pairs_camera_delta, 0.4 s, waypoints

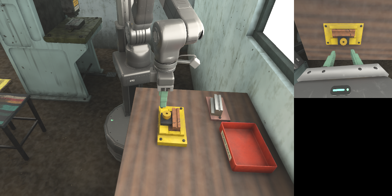R 53 0 664, -1 76 65, 1 65 -76, 50. Camera 568, 0 -76 -65

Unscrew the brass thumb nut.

position x=+8 y=+6 z=+0 rotation rx=-0.5 ry=+10.0 rz=+8.4
